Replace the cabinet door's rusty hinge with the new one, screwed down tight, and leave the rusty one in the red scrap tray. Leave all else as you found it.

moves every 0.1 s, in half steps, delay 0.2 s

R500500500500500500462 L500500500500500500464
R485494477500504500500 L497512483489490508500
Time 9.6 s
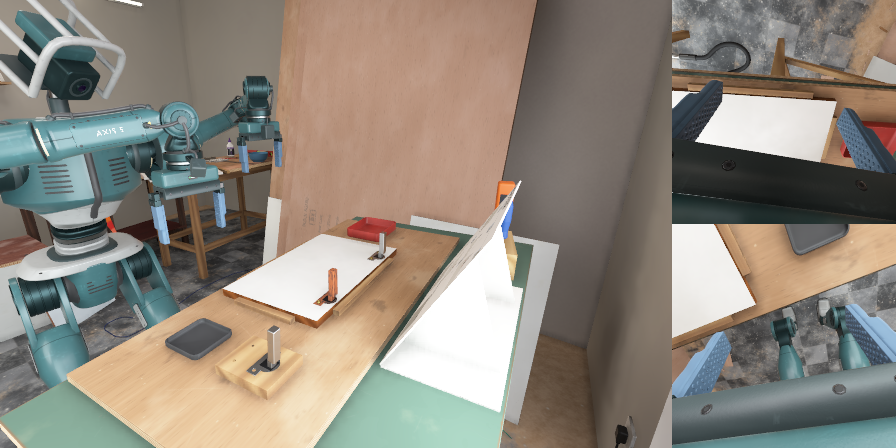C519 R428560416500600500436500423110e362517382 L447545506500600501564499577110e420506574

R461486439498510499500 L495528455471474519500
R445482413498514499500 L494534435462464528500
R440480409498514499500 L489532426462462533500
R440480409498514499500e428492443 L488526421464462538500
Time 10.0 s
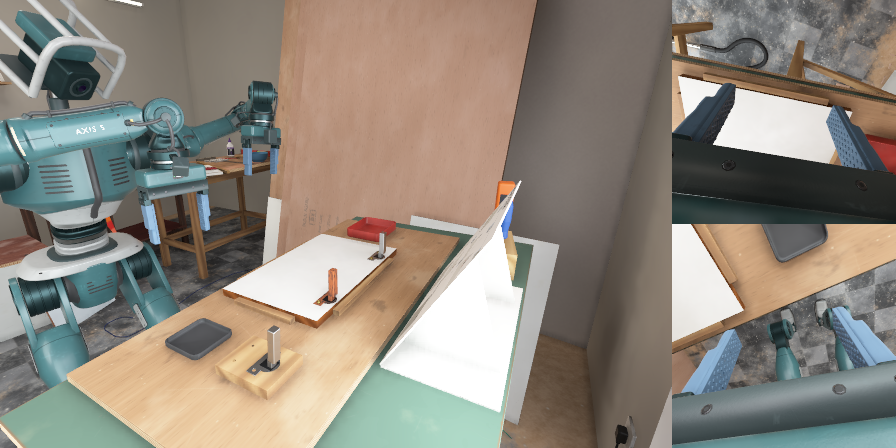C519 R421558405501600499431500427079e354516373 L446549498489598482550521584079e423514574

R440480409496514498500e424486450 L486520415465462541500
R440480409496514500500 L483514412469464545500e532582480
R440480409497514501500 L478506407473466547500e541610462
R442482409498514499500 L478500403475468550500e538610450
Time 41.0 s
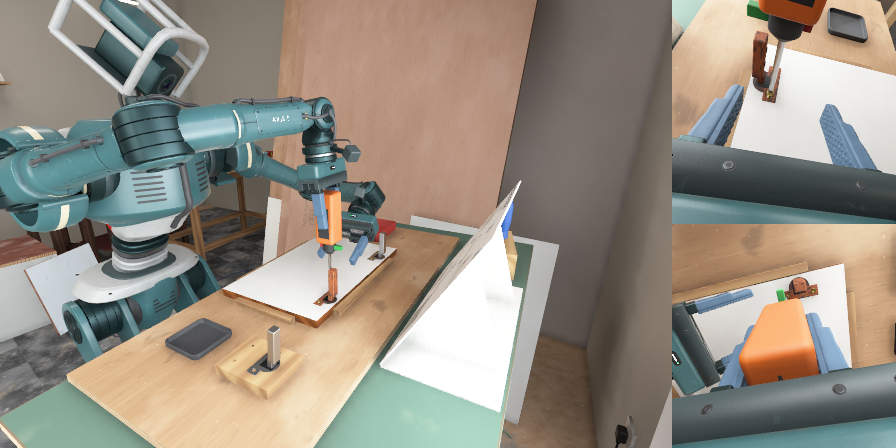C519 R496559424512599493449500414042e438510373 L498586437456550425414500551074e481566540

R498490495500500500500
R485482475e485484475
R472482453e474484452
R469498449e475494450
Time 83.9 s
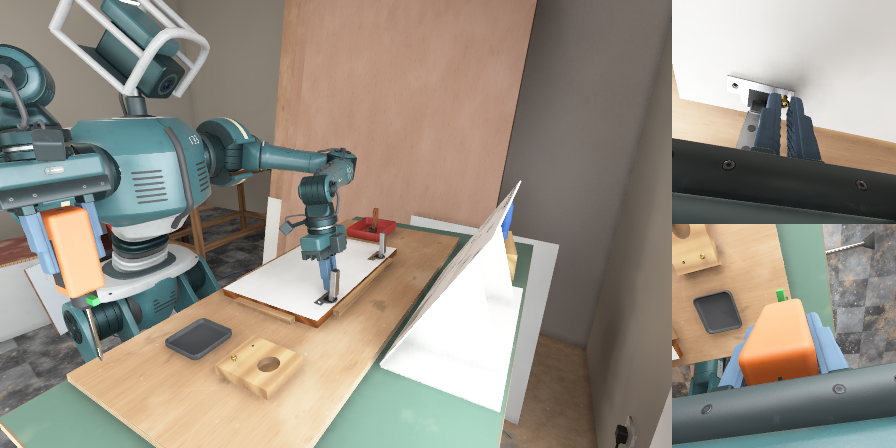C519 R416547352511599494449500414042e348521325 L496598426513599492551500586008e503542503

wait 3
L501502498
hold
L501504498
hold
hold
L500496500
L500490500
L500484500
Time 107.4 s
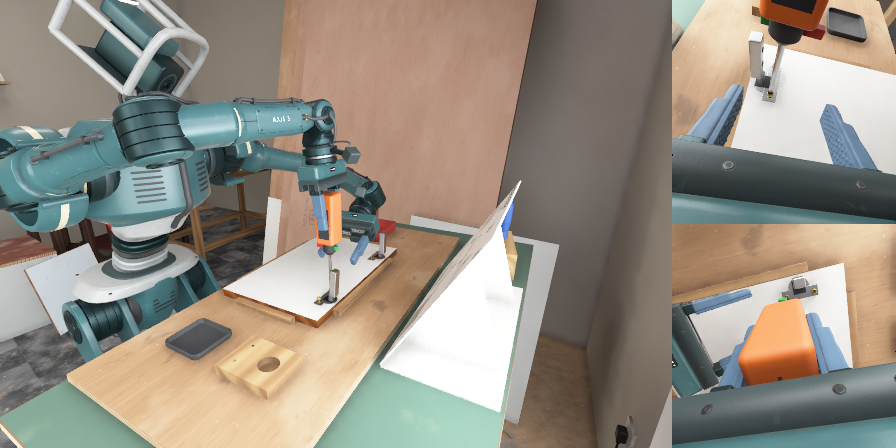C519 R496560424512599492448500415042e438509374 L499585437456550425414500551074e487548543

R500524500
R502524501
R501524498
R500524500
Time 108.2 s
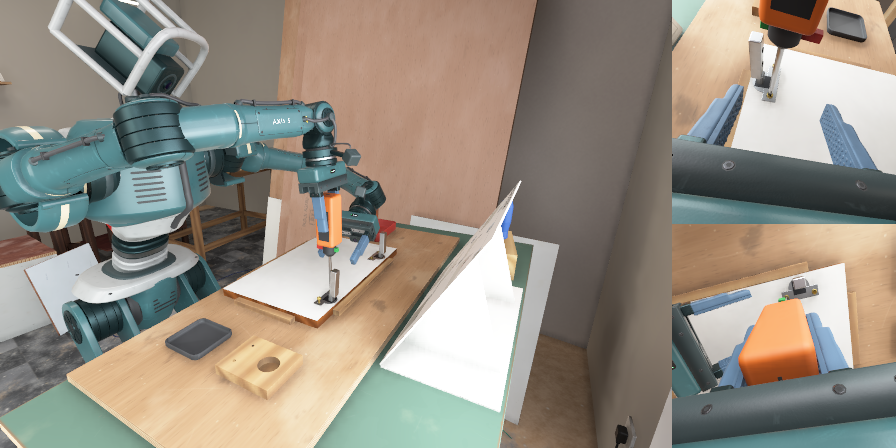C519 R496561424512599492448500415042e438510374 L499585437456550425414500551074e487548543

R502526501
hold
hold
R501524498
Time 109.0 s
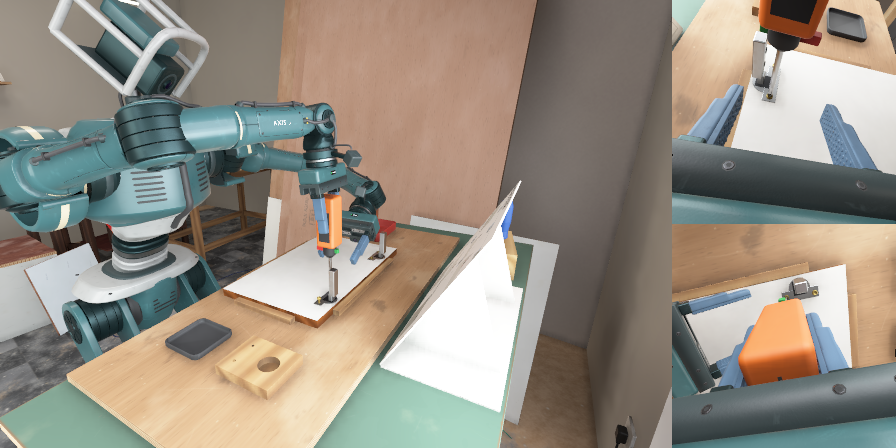C519 R496562424512599492450499414042e438510374 L499585437456550425414500551074e487548543

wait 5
R500514500
R500508500502502501500
R500502500502498501500
R500498500502492501500
R500490500
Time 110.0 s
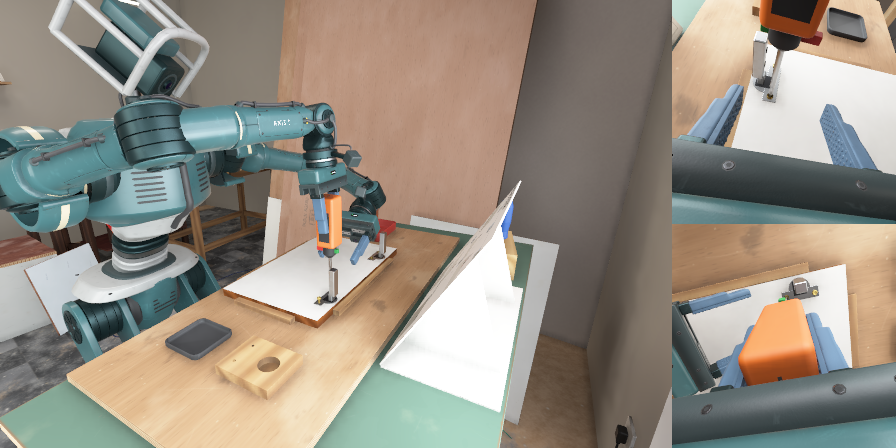C519 R496562424512599493450499413042e438510374 L499585437456550425414500551074e487549543

R500484500
R500486500
hold
hold
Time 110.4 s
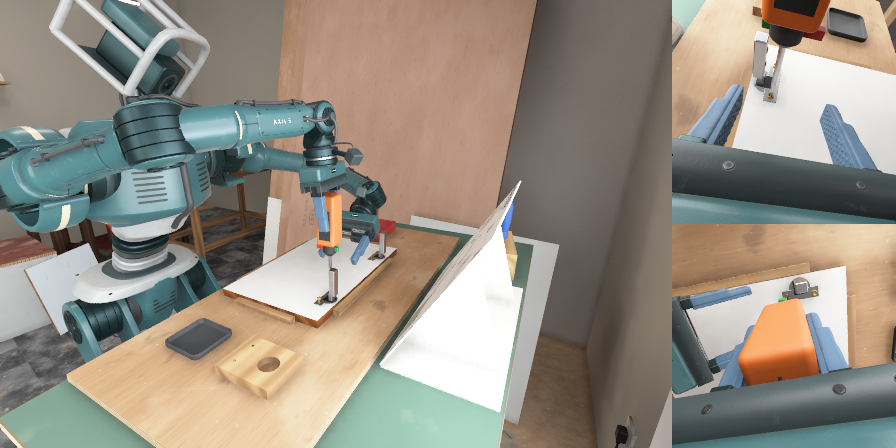C519 R496560424511599494453500412042e438510374 L499585437456550425414500551074e487548543

hold
R490488484500502500500
R479478465500504500500
R470482452500506500500
R469496449499506502500e471490450
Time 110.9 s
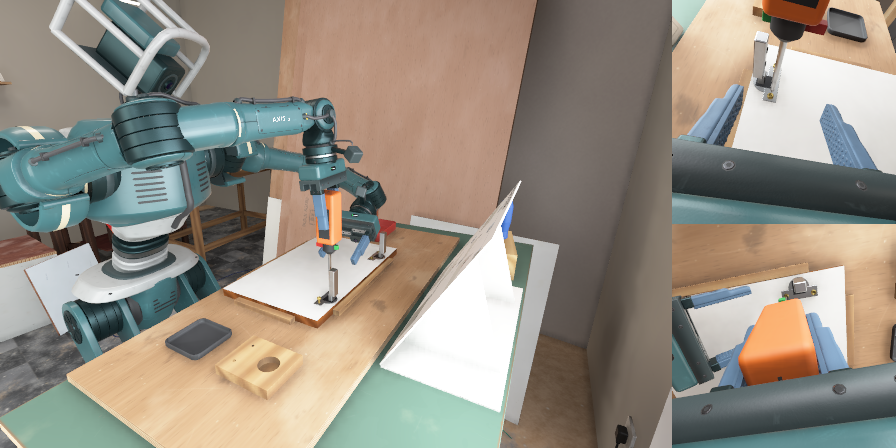C519 R495558422512599494452500412042e436508370 L499585437456550425414500551074e487548543

R480500468
hold
R500498500500500500500
hold
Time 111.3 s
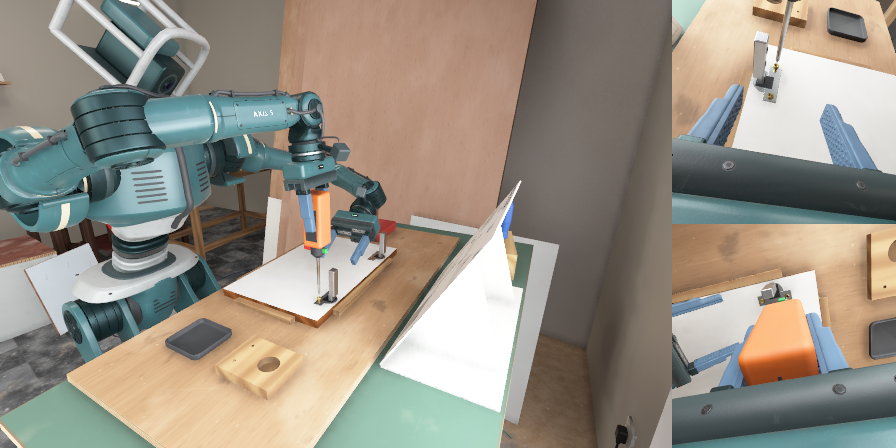C519 R490557413511599493449500414042e432507363 L499585437456550425414500551074e487548543

R500500500
R501506503
R501512503
R501514503
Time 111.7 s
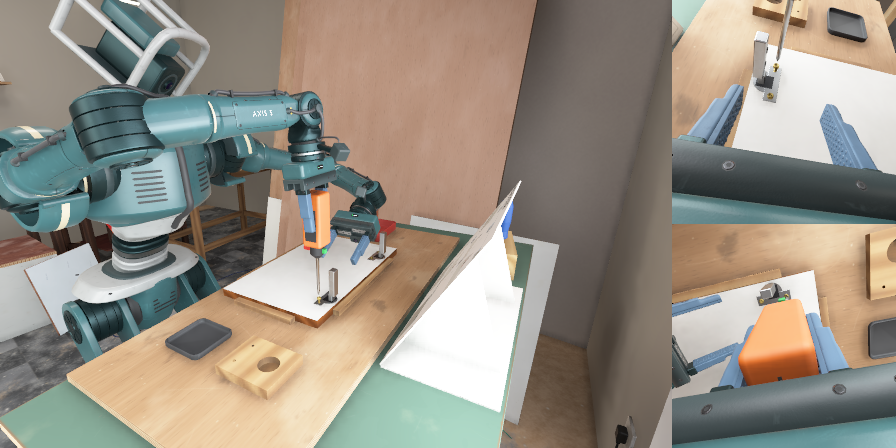C519 R490557413511599493449500414042e432508363 L499585437456550425414500551074e487548543

R500512500
R500514500
R500520500
R500522500
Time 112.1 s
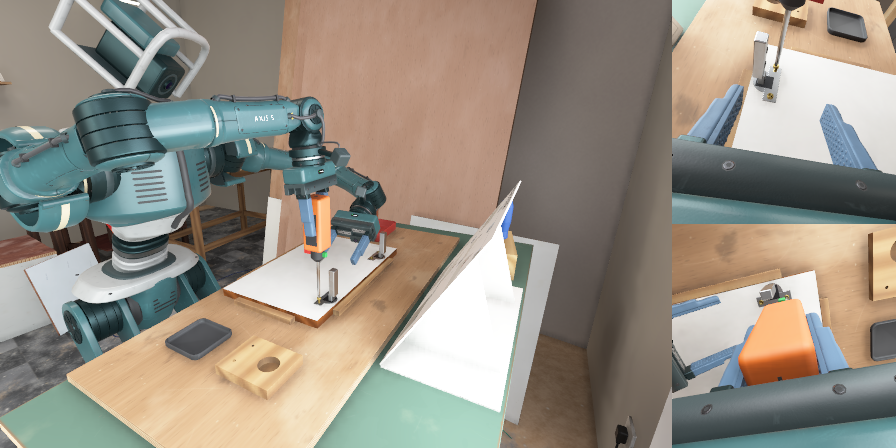C519 R490559413511599493449500414042e433509363 L499585437456550425414500551074e487548543

R500524500
hold
R502524501
R502526501
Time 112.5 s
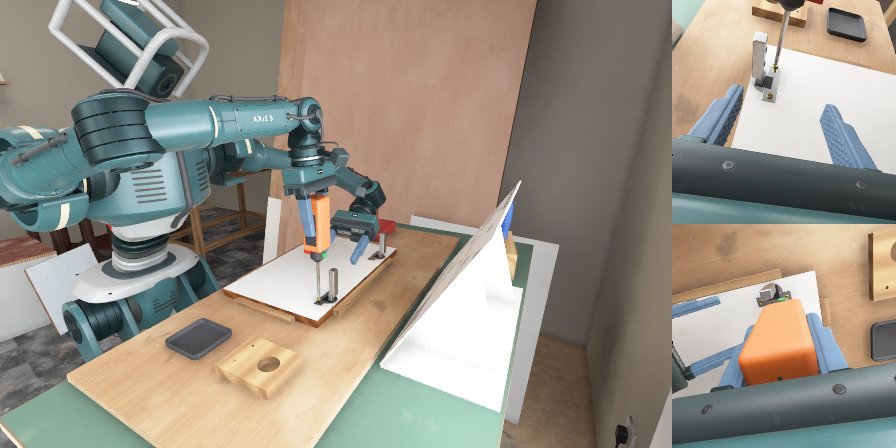C519 R490559414511599493449500414042e433509363 L499585437456550425414500551074e487548543

hold
R501526498
R501526498
hold
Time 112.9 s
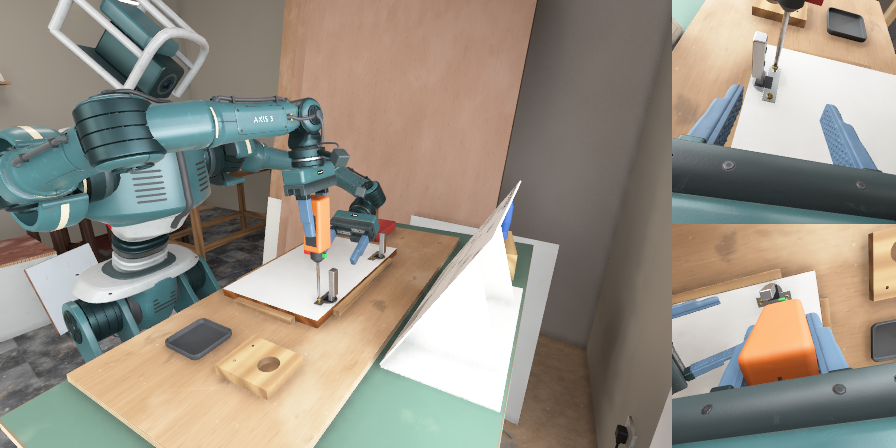C519 R490560414511599493449499414042e433509363 L499585437456550425414500551074e487548543

R502526501
R502526501
hold
R501526498
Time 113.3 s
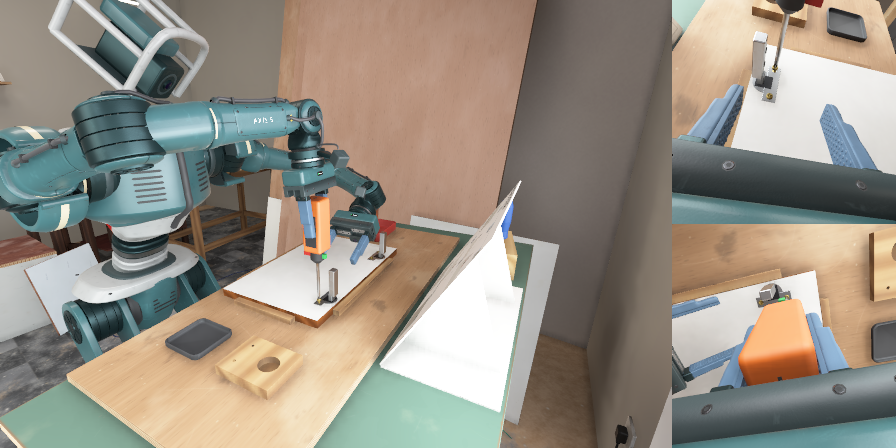C519 R490560414511599493449499414042e433509363 L499585437456550425414500551074e487548543

R501526498
R503526499
R502528501
hold
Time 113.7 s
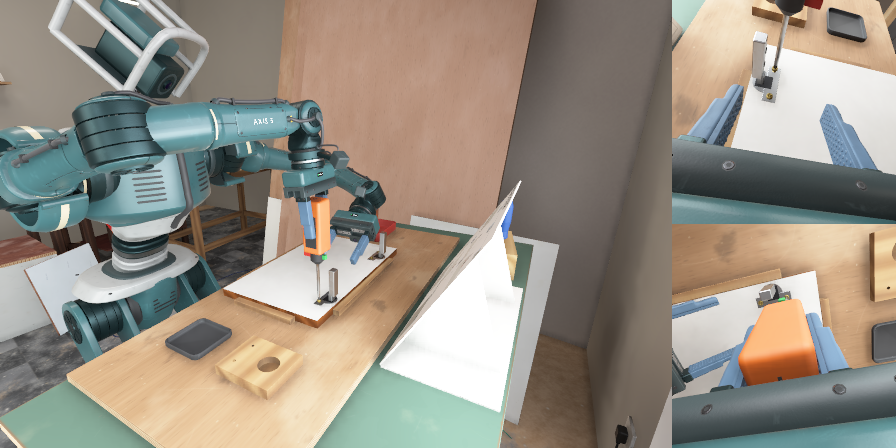C519 R490560414511599493449500414042e433509363 L499585437456550425414500551074e487548543

hold
R501528498
hold
hold
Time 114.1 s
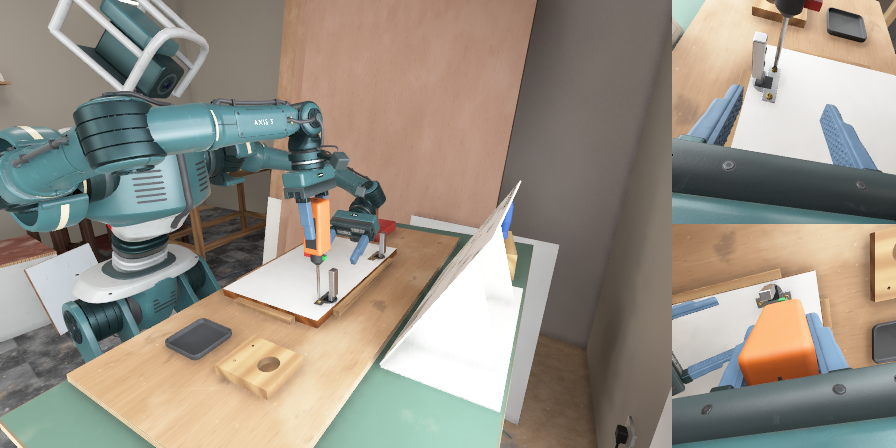C519 R490561414511599493449499414042e433510363 L499585437456550425414500551074e487548543

hold
hold
hold
hold
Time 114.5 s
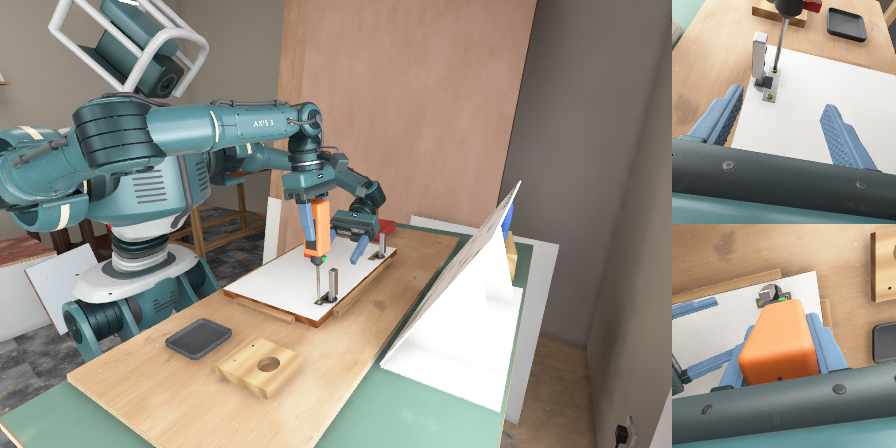C519 R490561414511599493449500414042e433510363 L499585437456550425414500551074e487548543

hold
hold
hold
hold
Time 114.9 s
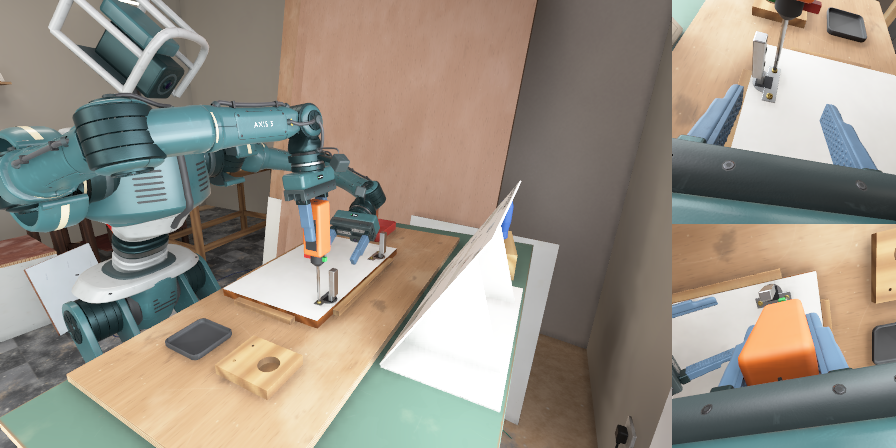C519 R490562414511599493450499413042e433510363 L499585437456550425414500551074e487548543

hold
hold
R503514499
R503506499
R501502498502500501500
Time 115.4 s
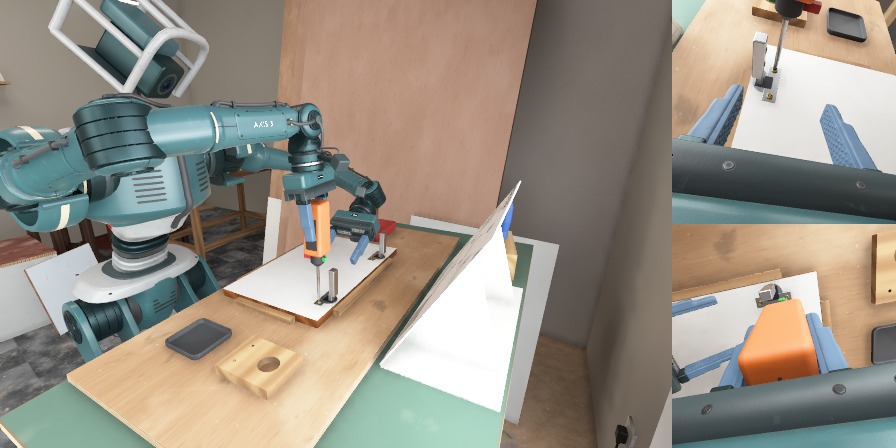C519 R490562414511599493451499413042e433510363 L499585437456550425414500551074e487548543

R500496500502494501500
R500490500500494500500
R500484500
R500486500
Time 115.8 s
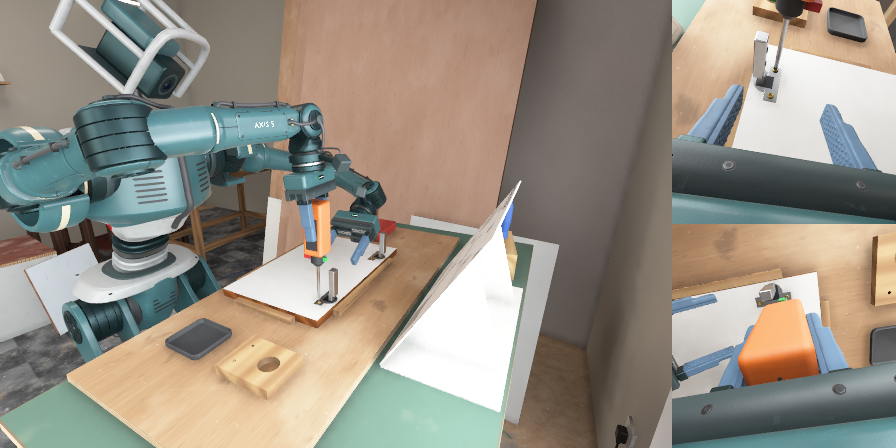C519 R490561413511599494454500411042e433510362 L499585437456550425414500551074e487549543

hold
hold
R496456503 L503462504
R492416503e488456510 L504422506e500468509
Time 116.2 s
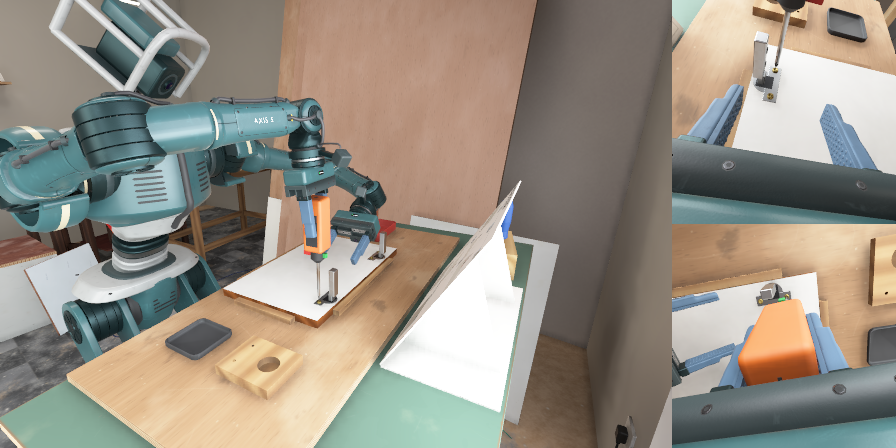C519 R490560413511599494454499411042e433509363 L499585437456550425414500551074e487548543

R484400497e484450506 L500404504
R479412483e478460494 L495408496499500502500
R471438455e467472468 L485418475493500505500
R461466430e454488444 L473432451488502507500
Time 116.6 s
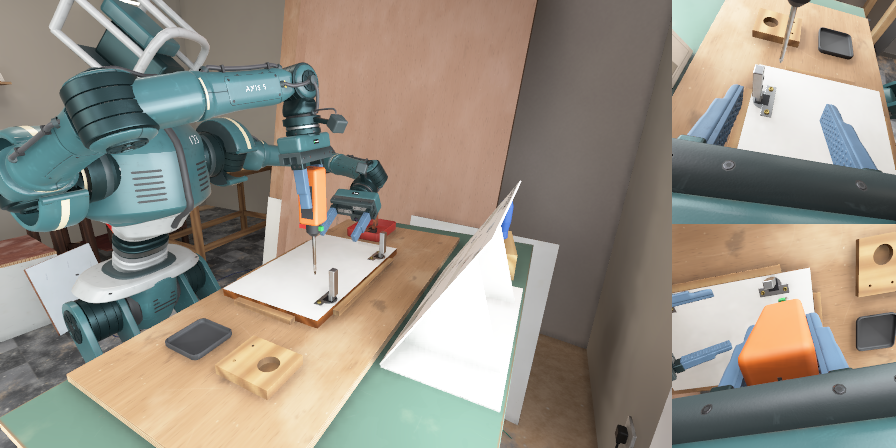C519 R487541412511599494454500411042e429500363 L499567437456549425414500551074e487542544

R456486416e447502432 L462450432484502510500
R455498414e445510431 L456468421483500512500
R455504414e441512434 L455478418481500511500
R457504419e441512442 L455480418481500511500
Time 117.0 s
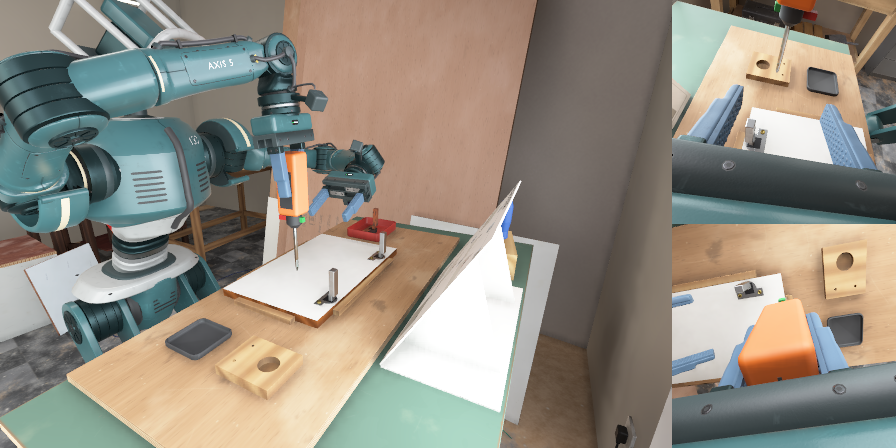C519 R478537395512599494454500411042e418500349 L492555423452538421414500551074e492544536

R474502449 L455480418483498512500
L458482426484498510500
L474488456488500505500
L491496487
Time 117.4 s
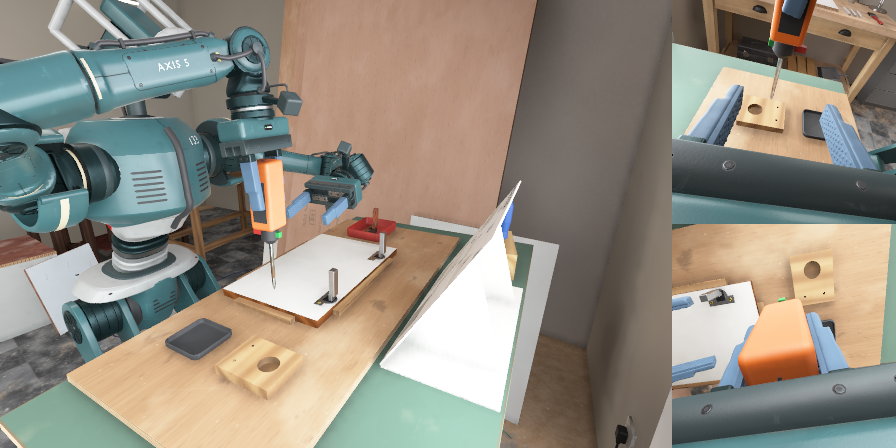C519 R472537384511599494454500411042e410502341 L483551406450524417414500551074e497550524

hold
hold
hold
hold
hold
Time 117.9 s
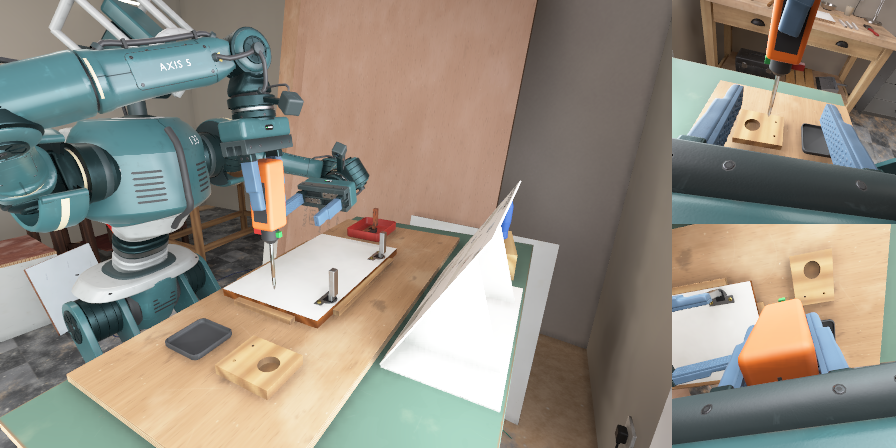C519 R472537384511599494454500411042e410502341 L481551404450522416414500551074e497550523

L500502500
R498498499
hold
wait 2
B498502501
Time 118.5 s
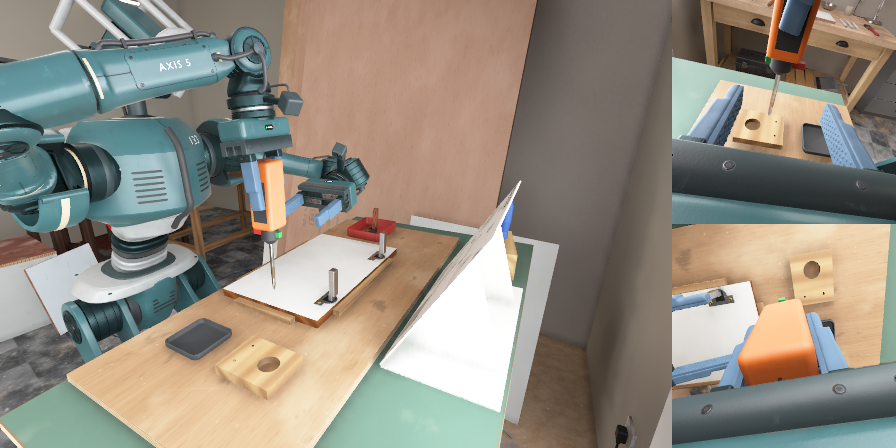C519 R472537384511599494454500411042e410502341 L481551404450522416414500551074e497551523

B493507505
B485514510
B478521515
B472527518
B468530521
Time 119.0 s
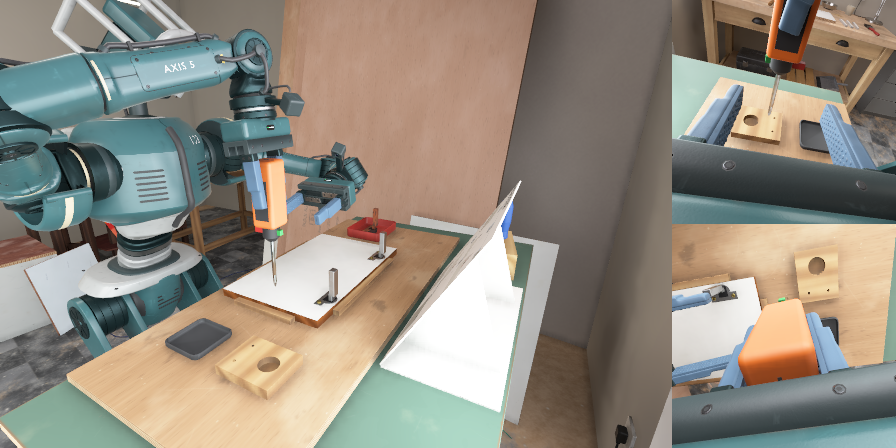C519 R472538391511599494456500410042e411502349 L481551411452522415413500550074e493551533

B466531523
B467531523
B469530521
B473526518
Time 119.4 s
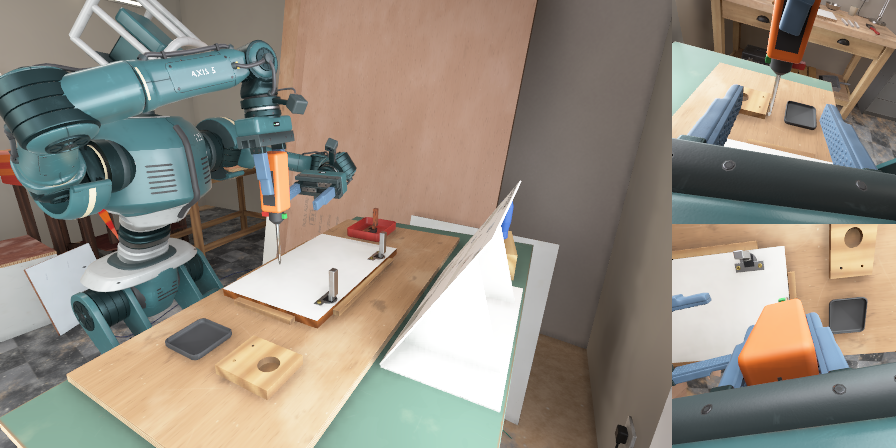C519 R470537416512599495462500408042e413502370 L478551436457522412410500544074e482551559

R500498500 B478520514
B485514510
B493507505
B499503503
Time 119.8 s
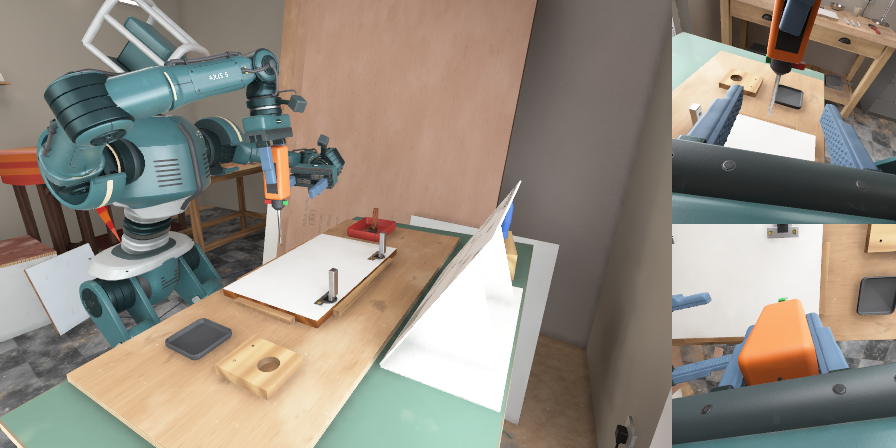C519 R468537434512599495466499406042e413502383 L475551455462522410408500539074e474551574

B501506505
B500513510
B499520514
B498525518
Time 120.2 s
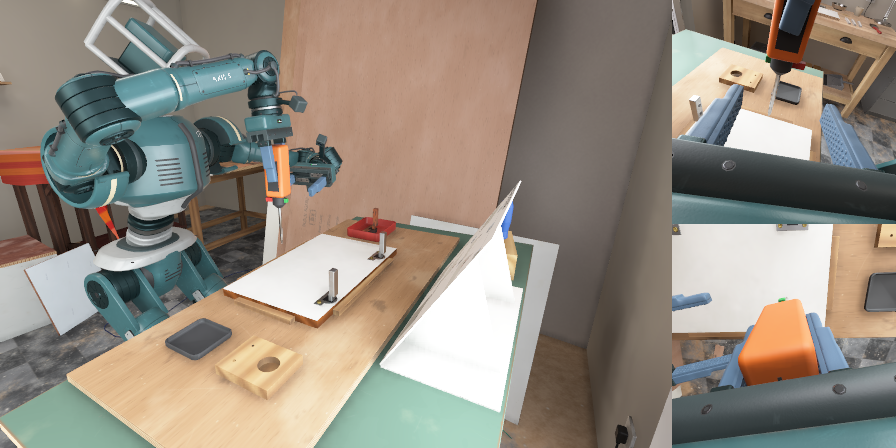C519 R469538439512599496468500405042e415502388 L475551459463522410407500538074e473551581

B498529522
B498532524
B498534526
B498535526
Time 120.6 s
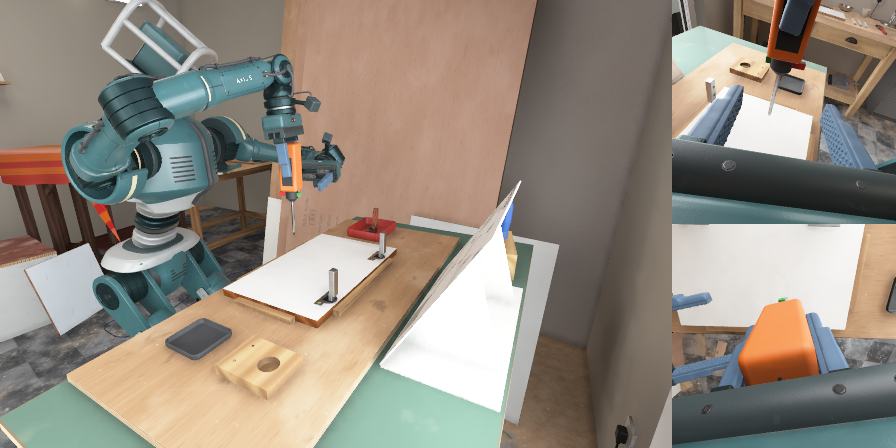C519 R476537456512599496473500404042e426502403 L481551477469522408405500532074e471551599

B498535526
B498533525
B498530523
B499526520
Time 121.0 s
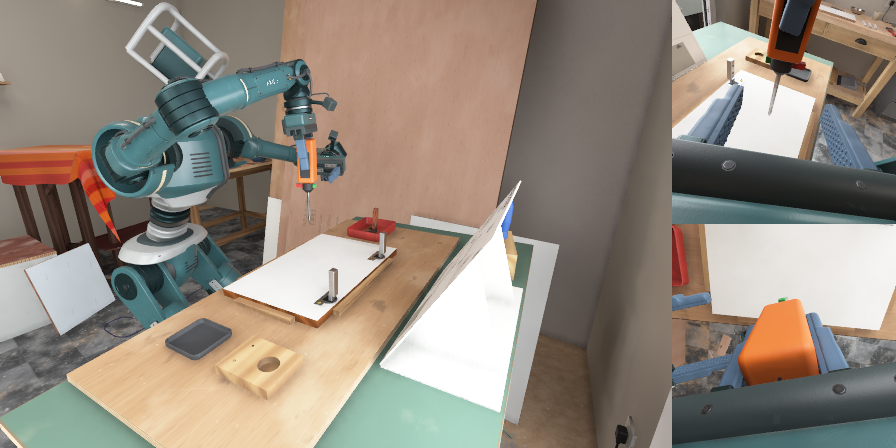C519 R483537479513599497481500402042e438502422 L487551500476522405403500524074e467551621

B499521516
B499516512
B500510508
hold
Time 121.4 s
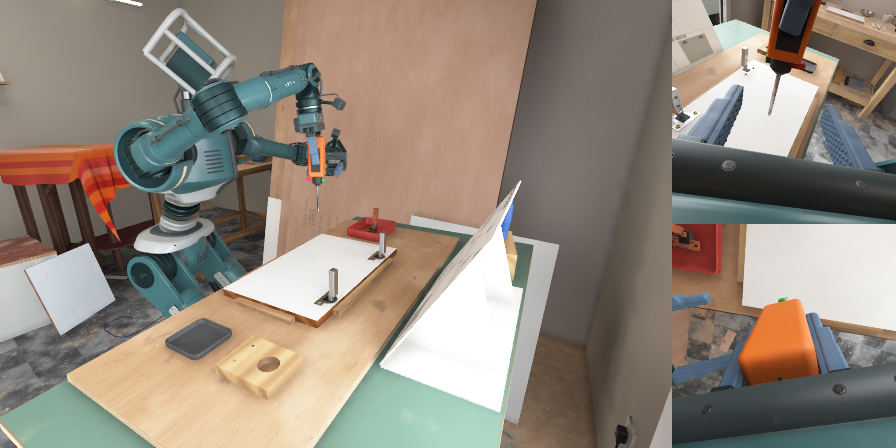C519 R488537495513599498487499401042e445502435 L490551517482522404402500519074e463551635

B503504504
B507510510
B513517517
B517524524
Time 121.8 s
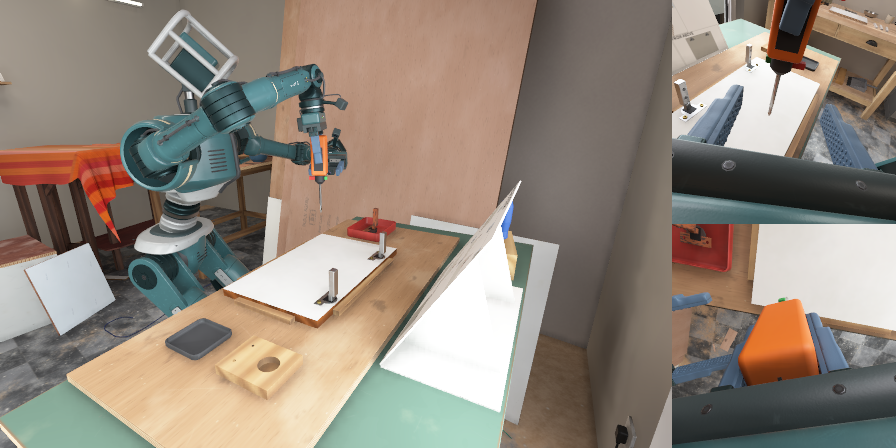C519 R489537499513599498488500401042e448502438 L491551520483522404402500517074e463551639

B521529529
B524532532
L501500503 B525534534
B525534535
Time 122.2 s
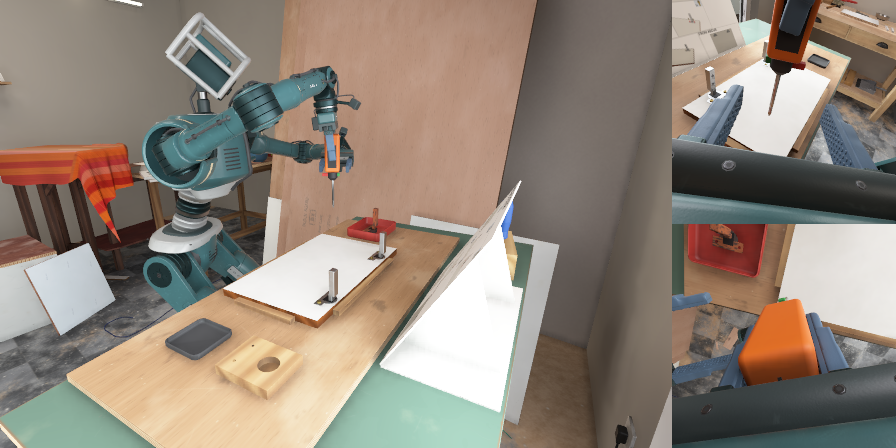C519 R501537517513599499496500400042e467502454 L501551538491522403400500510074e465551655

B524533533
B522530530
B518526526
B514520521
